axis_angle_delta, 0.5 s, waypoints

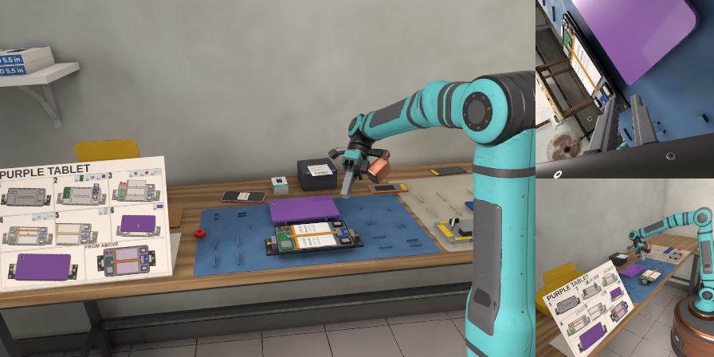R 572 152 72, -59 47 -66, 52 -41 -75, 17. Base. Camera -385 520 614, 89 -13 -43, -16 -99 -5

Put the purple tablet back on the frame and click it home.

position: 3.8 -0.9 -1.1; rotation: 0.21 0.11 -0.97 45.7
base: 0.0 0.0 0.0
